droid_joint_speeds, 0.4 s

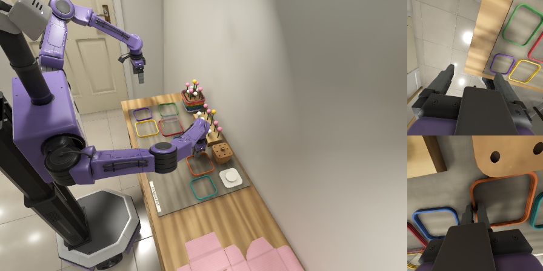R joints 90 21 64 64 -55 -79 68, 604 -147 26, 0 0 -100, -9 -100 0, 14. L joints 156 38 0 102 -25 -66 27, 481 399 191, 0 0 -100, 0 -100 0, 94. Torso joints 755. Base. Camera 184 -753 989, 40 54 -74, 87 -48 12

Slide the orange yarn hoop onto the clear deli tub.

[0.01, 0.01, 0.00, 0.01, 0.01, -0.01, 0.00, 1.00, 0.00, 0.00, 0.00, 0.00, 0.00, 0.00, 0.00, 0.00, 0.000, 0.000, 0.000, 0.000]
